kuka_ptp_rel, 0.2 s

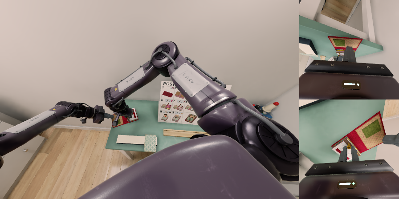R joints 96 6 -128 86 -59 -2 -150, 500 -63 849, 15 -13 -98, 65 76 0, 12. L joints 77 25 -112 61 -35 36 39, 557 38 840, -10 -66 -75, 99 -16 0, 0. Torso joints 777. Base. Head -29 52. Camera 124 -35 1481, 54 -30 -79, -48 -88 0

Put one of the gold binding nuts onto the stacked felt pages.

R: PTP_REL {A1 -0.37, A2 -0.07, A3 -0.21, A4 -0.25, A5 0.28, A6 -0.21, A7 -0.09}
R: GRIP(7.9)
L: PTP_REL {A1 -1.00, A2 -1.43, A3 0.19, A4 -1.09, A5 0.46, A6 -0.58, A7 0.22}
L: GRIP(1.2)
